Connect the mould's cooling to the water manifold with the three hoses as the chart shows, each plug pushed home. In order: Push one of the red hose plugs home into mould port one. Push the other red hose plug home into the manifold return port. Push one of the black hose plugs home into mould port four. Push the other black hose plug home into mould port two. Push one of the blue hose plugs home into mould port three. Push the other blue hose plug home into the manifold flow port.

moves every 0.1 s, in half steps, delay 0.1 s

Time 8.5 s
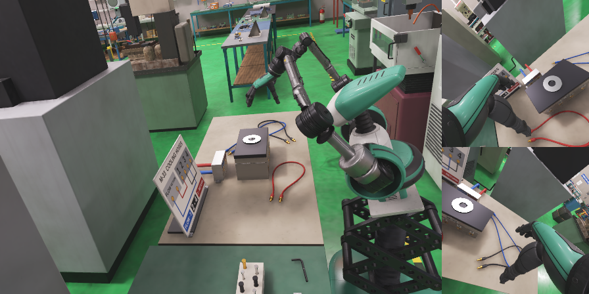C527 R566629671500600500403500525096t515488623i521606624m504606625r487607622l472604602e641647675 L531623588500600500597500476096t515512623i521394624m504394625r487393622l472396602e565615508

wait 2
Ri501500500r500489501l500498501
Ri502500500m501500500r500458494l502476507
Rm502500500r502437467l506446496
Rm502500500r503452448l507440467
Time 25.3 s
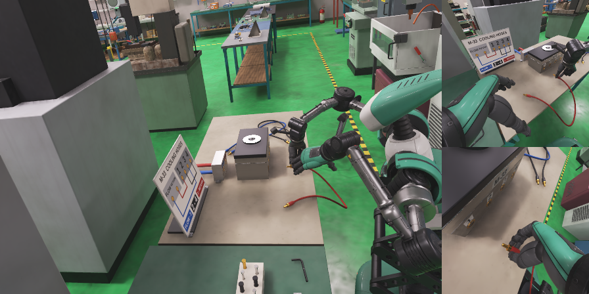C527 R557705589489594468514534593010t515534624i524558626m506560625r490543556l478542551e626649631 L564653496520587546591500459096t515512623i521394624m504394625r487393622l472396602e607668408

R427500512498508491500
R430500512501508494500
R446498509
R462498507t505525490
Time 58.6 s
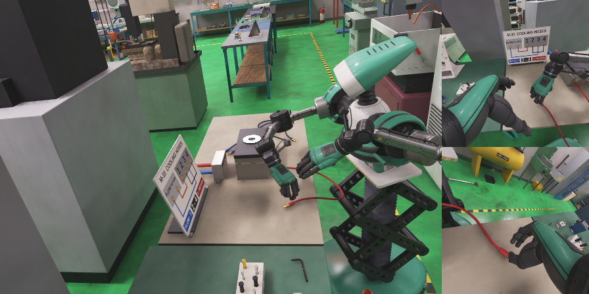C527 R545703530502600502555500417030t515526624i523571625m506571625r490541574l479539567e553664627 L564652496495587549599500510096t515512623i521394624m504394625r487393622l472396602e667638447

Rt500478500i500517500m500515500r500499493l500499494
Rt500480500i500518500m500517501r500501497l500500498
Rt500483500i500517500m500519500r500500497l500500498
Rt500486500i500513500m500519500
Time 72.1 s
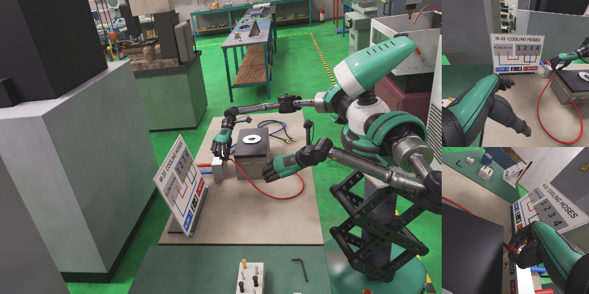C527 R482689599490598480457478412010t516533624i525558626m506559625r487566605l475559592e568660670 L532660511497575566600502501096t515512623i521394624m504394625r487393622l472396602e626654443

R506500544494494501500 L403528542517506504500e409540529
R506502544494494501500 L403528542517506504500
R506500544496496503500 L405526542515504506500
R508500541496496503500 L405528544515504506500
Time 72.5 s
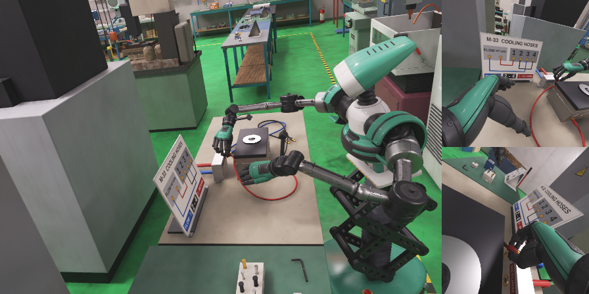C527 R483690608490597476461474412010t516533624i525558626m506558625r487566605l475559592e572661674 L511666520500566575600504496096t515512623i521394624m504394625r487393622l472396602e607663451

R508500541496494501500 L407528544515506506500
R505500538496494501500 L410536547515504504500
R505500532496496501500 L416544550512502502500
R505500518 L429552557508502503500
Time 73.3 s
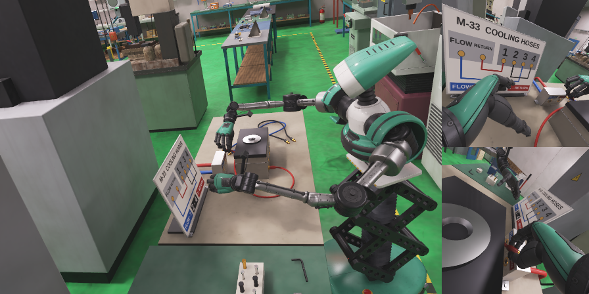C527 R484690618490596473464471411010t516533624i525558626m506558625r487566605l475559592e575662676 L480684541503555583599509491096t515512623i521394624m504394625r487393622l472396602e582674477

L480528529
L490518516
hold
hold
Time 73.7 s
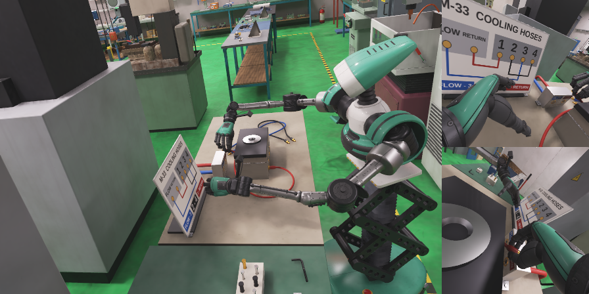C527 R484690618490596473464471411010t516533624i525558626m506558625r487566605l475559592e575661676 L477689547502555583599509491096t515512623i521394624m504394625r487393622l472396602e580675481

hold
hold
hold
L500498500
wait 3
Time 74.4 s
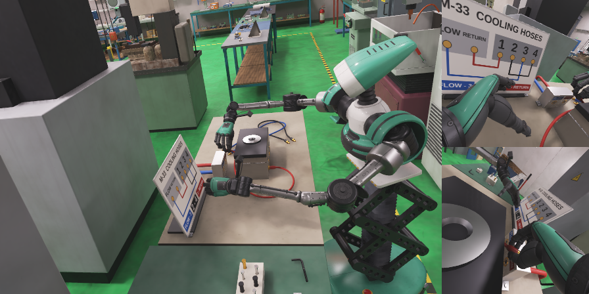C527 R484690618490596473464471411010t516533624i525558626m506558625r487566605l475559592e575661676 L477689546502555583599509492096t515512623i521394624m504394625r487393622l472396602e580675481

Rr501496502l500496501 L502498500
Rr501501503l501497501
Rr501508503l502498501
Rr500508503l501507503
Rr499509503
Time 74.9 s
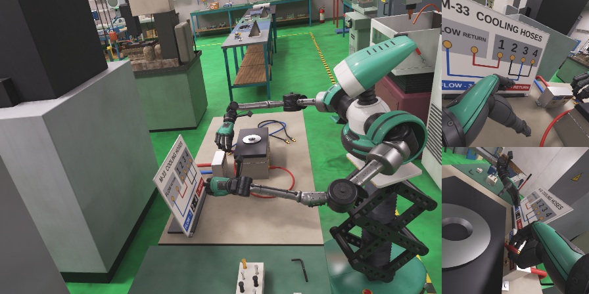C527 R484690618490596473464471411010t516533624i525558626m506558625r488572609l477558595e575661676 L477689546502555583599509492096t515512623i521394624m504394625r487393622l472396602e580675481

Rr499509502l499507503
Rr499509502l498507502
Rr499509501l498507502
Rr499509501l498507502
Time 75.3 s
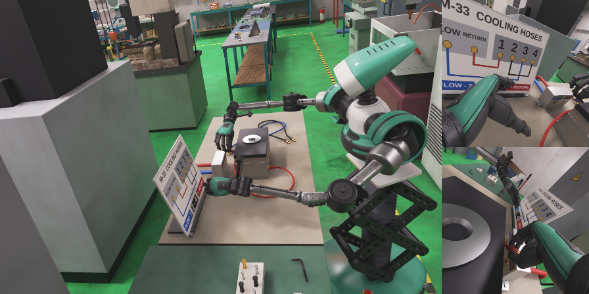C527 R484690618490596473464471411010t516533624i525558626m506558625r487583612l475568598e575661676 L477689546502555583599509492096t515512623i521394624m504394625r487393622l472396602e580675481

Rr499510500l499508501 L500498500
Rr499510500l499508501
Rr500510500l499508500
Rr502496503l499496502
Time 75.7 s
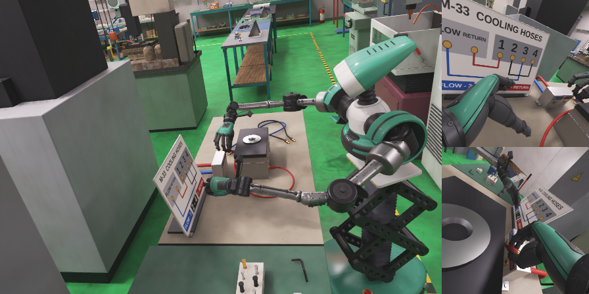C527 R484690618490596473464471411010t516533624i525558626m506558625r486596613l473579600e575661676 L477689546502555583599509491096t515512623i521394624m504394625r487393622l472396602e580674481

Rr502496503l502497502
Rr500505500l503497502
Rr498510499l500509500
Rr498510499l498508500
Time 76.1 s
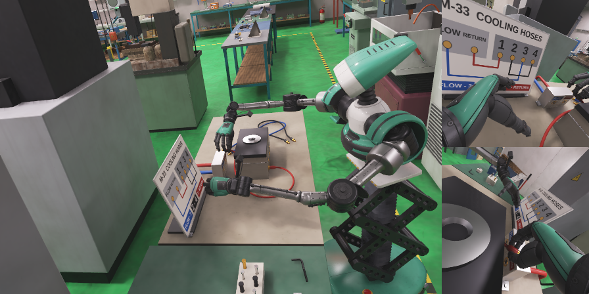C527 R484690618490596473464471411010t516533624i525558626m506558625r487599614l475578602e575661676 L477689546502555583599509491096t515512623i521394624m504394625r487393622l472396602e580674481

Rr499510498l497508500
Rr499510498l497508499
Rr499510497l498508499
Rr499509497l498508498
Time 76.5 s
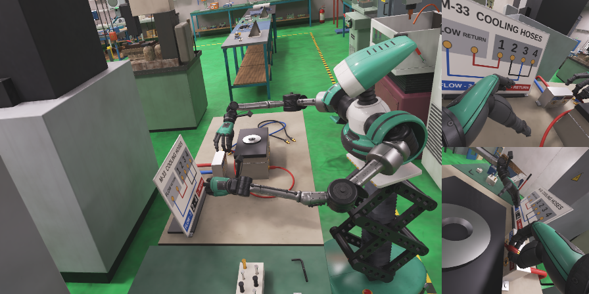C527 R484690618490596473464471411010t516533624i525558626m506558625r485612612l471589601e575661676 L477689546502555583599509491096t515512623i521394624m504394625r487393622l472396602e580674481

Rr499507498l498508498
Rr500505499l498508497
hold
hold
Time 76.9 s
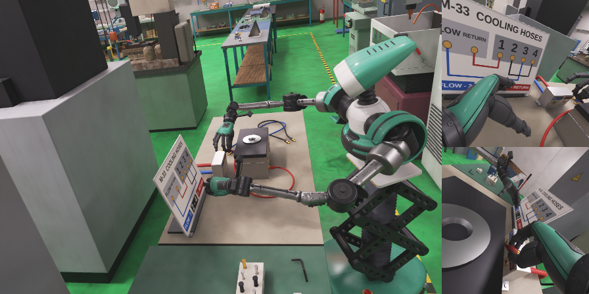C527 R484690618490596473464471411010t516533624i525558626m506558625r485619610l468599598e575661676 L477689546502555583599509491096t515512623i521394624m504394625r487393622l472396602e580674481

Rr501497504l504498502
Rr499504499l503498502
Rr499506498l498506498
Rr499508496
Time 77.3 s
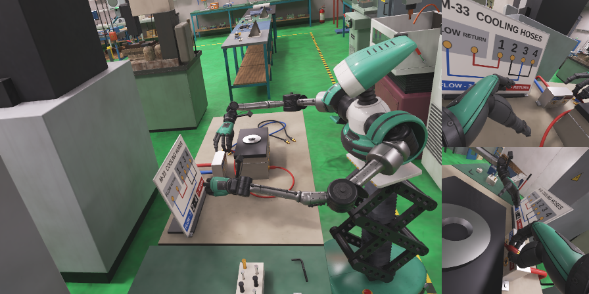C527 R484690618490596473464471411010t516533624i525558626m506558625r484623610l470600599e575661676 L477689546502555583599509491096t515512623i521394624m504394625r487393622l472396602e580674481

Rl496508496
Rr500504498l497507496
Rr500503499l498506497
Rr500503499l499504498
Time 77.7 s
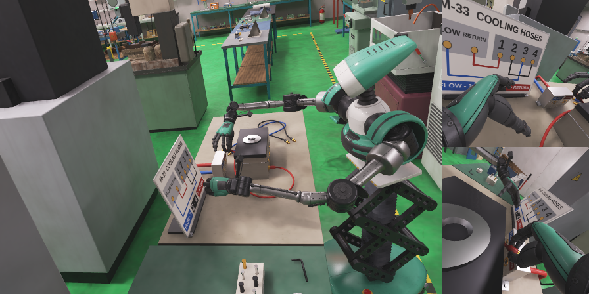C527 R484690618490596473464471411010t516533624i525558626m506558625r484629607l466610594e575661676 L477689546502555583599509491096t515512623i521394624m504394625r487393622l472396602e580674481

Rr500503499l499503498
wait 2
Rr500503499l502498503
Rl500502500
Rr499503498l499503498
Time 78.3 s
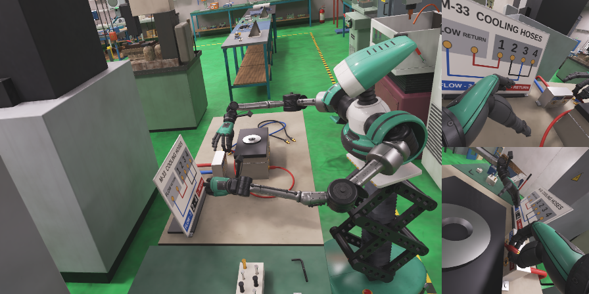C527 R484690618490596473464471411010t516533624i525558626m506558625r484635605l466613593e575661676 L477689546502555583599509491096t515512623i521394624m504394625r487393622l472396602e580674481

Rr499503498l498505497
Rl499503498
Rr500503499l499503498
Rr500502498l499503497
hold
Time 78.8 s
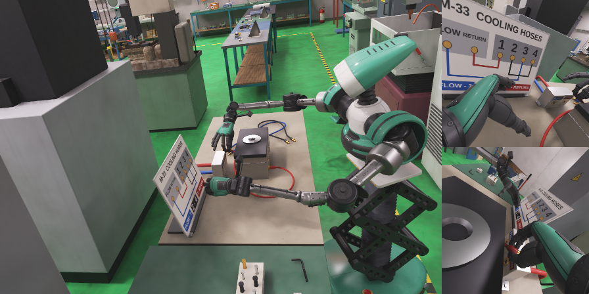C527 R484690618490596473464471411010t516533624i525558626m506558625r483639603l463619589e575661676 L477689546502555583599509491096t515512623i521394624m504394625r487393622l472396602e580674481

hold
Rr500502499l500501499
Rr500501500
Rr500501500
Rr500502498
hold
Rr500502498
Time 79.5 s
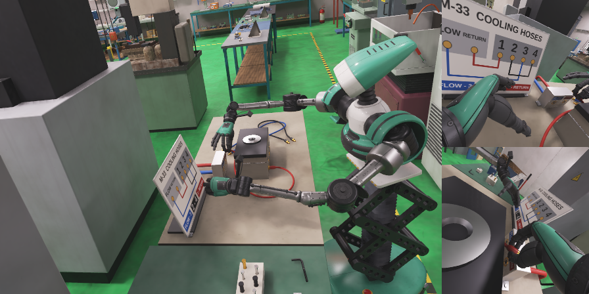C527 R484690618490596473464471411010t516533624i525558626m506558625r483642600l463621587e575661676 L477689546502555583599509491096t515512623i521394624m504394625r487393622l472396602e580674481

hold
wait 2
R506502499498496502500
R510504497496492503500
R514506496496492503500
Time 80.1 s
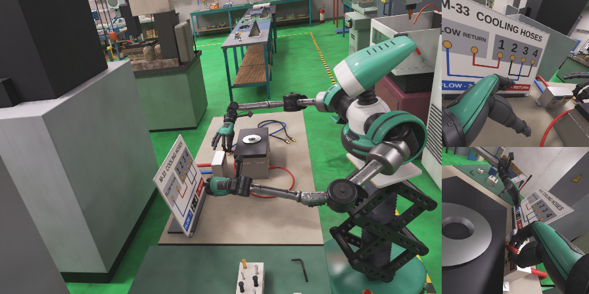C527 R485690618489595471467469411010t516533624i525558626m506558625r483643599l463621587e575662677 L477689546502555583599509491096t515512623i521394624m504394625r487393622l472396602e580674481

R513506494496492503500
R513506494496492503500
R513506494496492503500
hold
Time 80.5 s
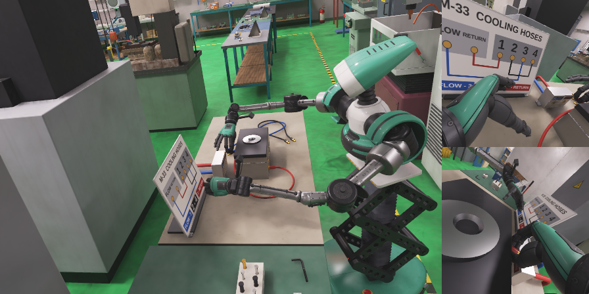C527 R487692617489594468473466410010t516533624i525558626m506558625r483643599l463621587e576663677 L477689546502555583599509491096t515512623i521394624m504394625r487393622l472396602e580674481

R506500497498498500500
R504500497
hold
hold
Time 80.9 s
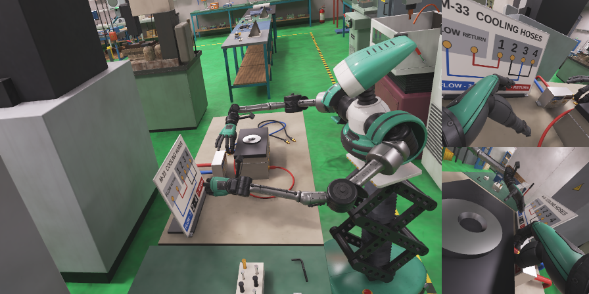C527 R488692617489594467473466410010t516533624i525558626m506558625r483643599l463621587e576664677 L477689546502555583599509491096t515512623i521394624m504394625r487393622l472396602e580674481

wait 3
R503502495500498502500
R505508495
R505510493498496502500
R503510495498496502500
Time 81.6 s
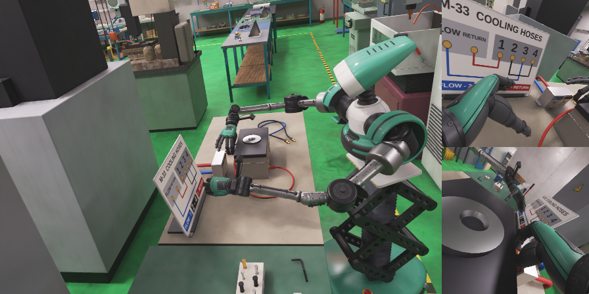C527 R488693616488594467475465410010t516533624i525558626m506558625r483643599l463621587e577664677 L477689546502555583599509491096t515512623i521394624m504394625r487393622l472396602e580674481

R503512495
R504512497500498502500
R504512497
R504512499500496500500
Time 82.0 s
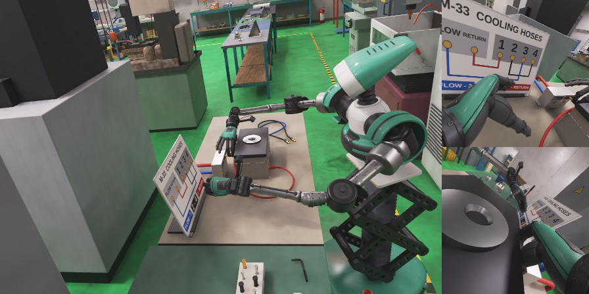C527 R488696616487593466476464410010t516533624i525559626m506557624r483643599l463621587e577665677 L477689546502555583599509492096t515512623i521394624m504394625r487393622l472396602e580674481

R504512499
R504512499
R504512499502498500500
R504514499500496502500e498498500
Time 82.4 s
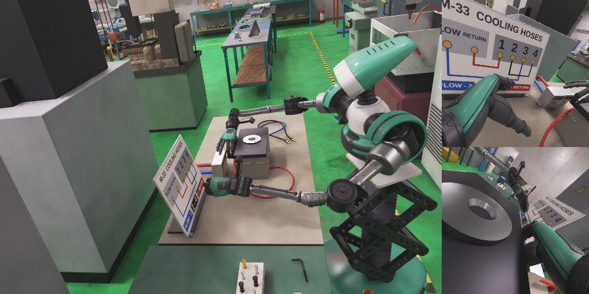C527 R488698616489593466478465409010t517533624i525559626m506557624r483643599l463621587e576666676 L477689546502555583599509492096t515512623i521394624m504394625r487393622l472396602e580674481

R504514499500496502500
R504512499
R504508499
hold
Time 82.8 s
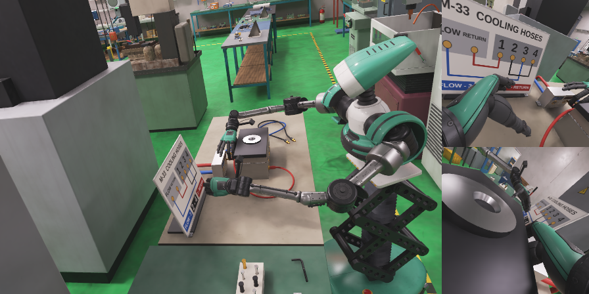C527 R488700616489593466479464409010t517533624i525559626m506557624r483643599l463621587e576666676 L477689546502555583599509492096t515512623i521394624m504394625r487393622l472396602e580675481

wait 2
R504504499
R502508500
R502512500
R502512500
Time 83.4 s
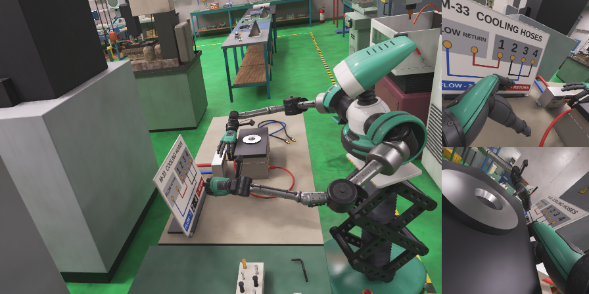C527 R488702616489593466479464409010t517533624i525559626m506557624r483643599l463621587e576667676 L477689546502555583599509492096t515512623i521394624m504394625r487393622l472396602e580675481

R502510500
R502508500
hold
hold
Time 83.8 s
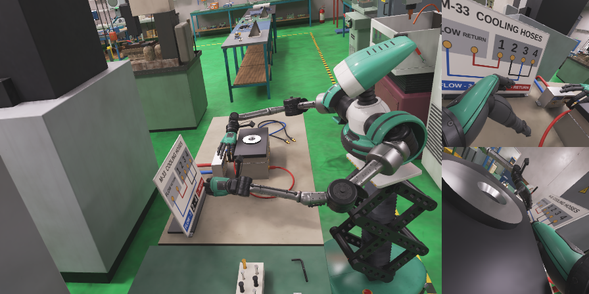C527 R488703616489593466479464409010t517533624i525559626m506557624r483643599l463621587e576667676 L477689546502555583599509491096t515512623i521394624m504394625r487393622l472396602e580675481

hold
R500502500
R498502502
R496502503
R496500501
R498500500
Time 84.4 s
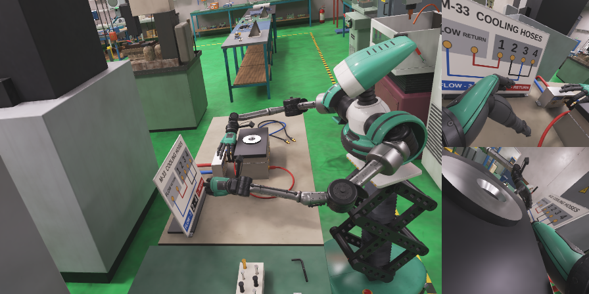C527 R487704616489593466480464409010t517533624i525559626m506557624r483643599l463621587e575667675 L477689546502555583599509491096t515512623i521394624m504394625r487393622l472396602e580675481

hold
hold
R500500502500498500500
R498500502500496500500
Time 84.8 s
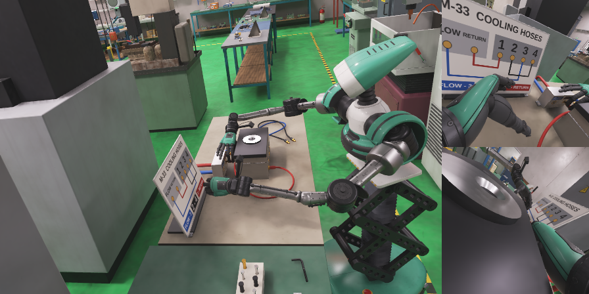C527 R487704616489593466480464409010t517533624i525559626m506557624r483643599l463621587e575667675 L477689546502555583599509491096t515512623i521394624m504394625r487393622l472396602e580675481

R496502503500494500500
R499502504500492500500
R499502506500494502500
R497504507500494502500
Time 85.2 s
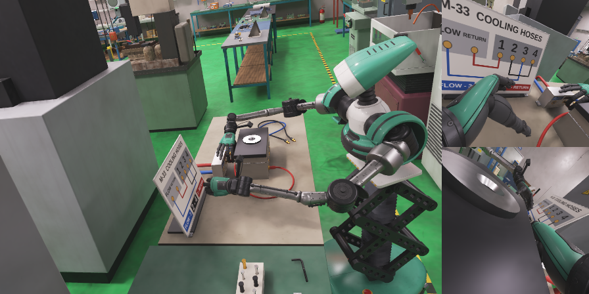C527 R486704617490593465484464408010t517534624i525559626m506557624r483643599l463621587e573668673 L477689546502555583599509492096t515512623i521394624m504394625r487393622l472396602e580675481

R497506507500494500500
R497504507500494500500
R497504507
hold
